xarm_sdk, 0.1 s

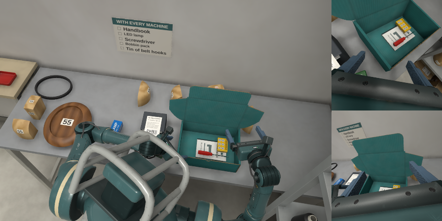R 445 -279 1144, 87 41 -27, 43 -90 1, 110. L 406 -41 942, 53 -45 -72, -64 -77 1, 106. Base. Camera -124 -139 1964, 56 17 -81, 30 -95 2
right.set_servo_cartesian([445.1, -279.0, 1143.6, 177.3, -74.3, 28.0])
right.set_gripper_position(850)
left.set_servo_cartesian([405.7, -41.4, 941.8, 179.0, -44.0, -38.8])
left.set_gripper_position(817)
base.move(0.0, 0.0, 0.0)

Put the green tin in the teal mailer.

right.set_servo_cartesian([445.1, -279.0, 1143.6, 177.3, -74.3, 28.1])
left.set_servo_cartesian([388.2, -8.0, 931.9, 179.1, -43.0, -29.4])
